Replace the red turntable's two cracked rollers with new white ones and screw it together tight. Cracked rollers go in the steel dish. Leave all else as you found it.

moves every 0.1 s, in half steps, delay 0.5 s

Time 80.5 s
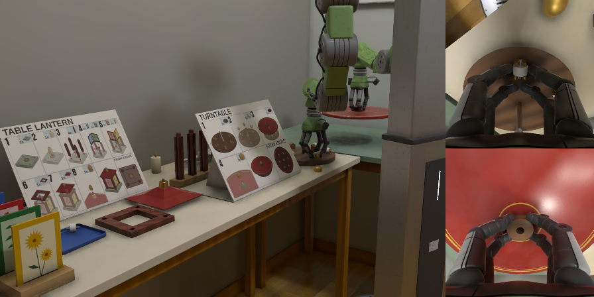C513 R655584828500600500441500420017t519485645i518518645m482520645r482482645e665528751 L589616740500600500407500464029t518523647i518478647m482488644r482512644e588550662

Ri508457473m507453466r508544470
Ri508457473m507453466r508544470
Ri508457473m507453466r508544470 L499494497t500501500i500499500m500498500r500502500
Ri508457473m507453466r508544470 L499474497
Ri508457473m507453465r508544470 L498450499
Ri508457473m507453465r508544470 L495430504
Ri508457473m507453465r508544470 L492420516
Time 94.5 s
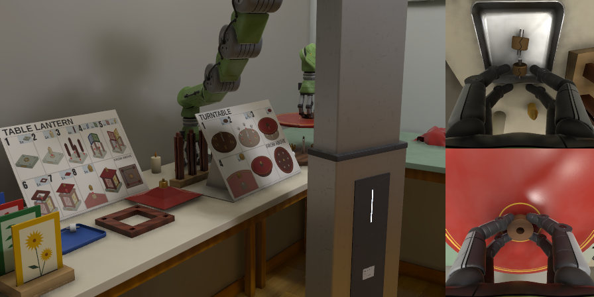C513 R591584784500600500441500419017t519485645i518518645m482520645r482482645e602528707 L468621726500600500566500425031t518524647i518476647m482480646r482520645e500533659

Ri508458473m507453465r508544470 L500474496m500498500r500502500
Ri508458473m507453465r508544470 L499450494t500501500
Ri508457473m507453465r508544470 L496428491501508498500
Ri508457473m507453465r508544470 L493414484500516500500
Ri508458473m507453465r508544470 L485404474500530500500
Ri508458473m507453465r508544470 L479400466498546499500
Ri508457473m507453465r508544470 L471402456498554499500
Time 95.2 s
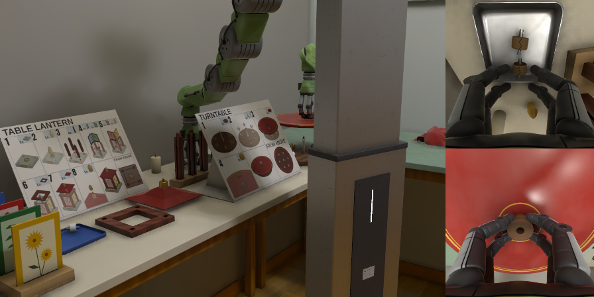C513 R591584784500600500441500419017t519485645i518518645m482520645r482482645e602528707 L468617726500600500566500425033t518525646i518475646m482476647r482524646e501534657

Ri508457473m507453465r508544470 L465408447498556499500
Ri508458473m507453465r508544470 L460418437497558501500
Ri508458473m507453465r508544470 L455426429497558501500
Ri508458473m507453465r508544470 L452436422497558498500
Ri508457473m507453465r508544470 L449444416497558498500
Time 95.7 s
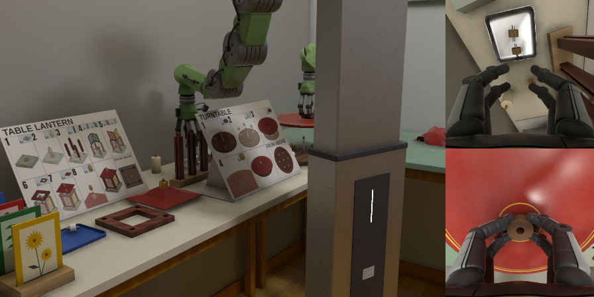C513 R591584784500600500441500419017t519485645i518518645m482520645r482482645e602528707 L465593720500600501544501410034t518525647i518475646m482475647r482525646e501536650

Ri508457473m507453465r508544470 L449452409497558501500
Ri508458473m507453465r508544470 L451460405497556501500
Ri508458473m507453465r508544470 L452468404497556501500
Ri508458473m507453465r508544470 L454474400498556499500
Ri508458473m507453465r508544470 L454478397498558499500
